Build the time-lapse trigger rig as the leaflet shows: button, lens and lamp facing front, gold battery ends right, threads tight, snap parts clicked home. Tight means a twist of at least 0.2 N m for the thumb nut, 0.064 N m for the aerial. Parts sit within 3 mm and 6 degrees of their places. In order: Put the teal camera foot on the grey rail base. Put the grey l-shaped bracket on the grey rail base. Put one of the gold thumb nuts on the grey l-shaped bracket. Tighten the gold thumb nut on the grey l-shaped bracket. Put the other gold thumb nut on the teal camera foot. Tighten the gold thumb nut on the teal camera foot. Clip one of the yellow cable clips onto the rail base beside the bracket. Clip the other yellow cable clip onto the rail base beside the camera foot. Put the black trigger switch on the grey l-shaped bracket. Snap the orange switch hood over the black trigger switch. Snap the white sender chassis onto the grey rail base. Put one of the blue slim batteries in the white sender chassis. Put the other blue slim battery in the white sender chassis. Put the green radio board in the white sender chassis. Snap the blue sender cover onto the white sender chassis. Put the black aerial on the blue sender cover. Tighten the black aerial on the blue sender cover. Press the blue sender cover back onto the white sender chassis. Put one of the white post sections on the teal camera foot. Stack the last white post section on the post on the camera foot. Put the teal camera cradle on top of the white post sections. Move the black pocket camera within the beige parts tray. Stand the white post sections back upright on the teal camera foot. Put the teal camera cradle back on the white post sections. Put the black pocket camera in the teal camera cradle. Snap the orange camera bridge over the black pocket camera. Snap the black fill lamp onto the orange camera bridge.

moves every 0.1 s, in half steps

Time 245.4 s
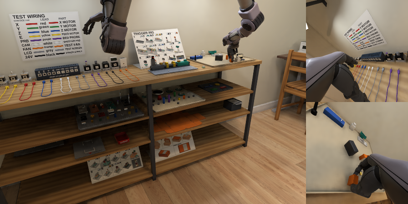C523 R649590652521598499506499600010t514528624i522562625m505543572r489540564l473538557e633518551 L413528569474597502593525473096t515512623i526395624m505394625r484394622l460398603e451532492

R478456500501512503500t504528489i498474488m500500497r500500497
R457460503504524505500m500500497r500500497l500500498
R437466502506532506500t506527490i498473488m500500497r500500497l500500498
R432468501507536507500m500500497r500500497l500500498
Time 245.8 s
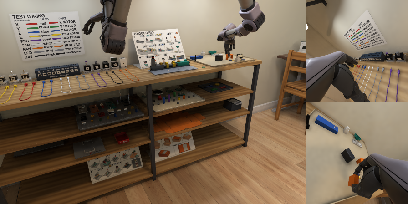C523 R640582652517598499524497597009t512529624i522563625m505543568r489540560l473538554e634519549 L413528569474597502593525473096t515512623i526395624m505394625r484394622l460398603e451532492

R430464502506538509500
R430466502505538508500t508527490m500500497r500501498l500501498
R430466505505538508500
R430468505505536508500
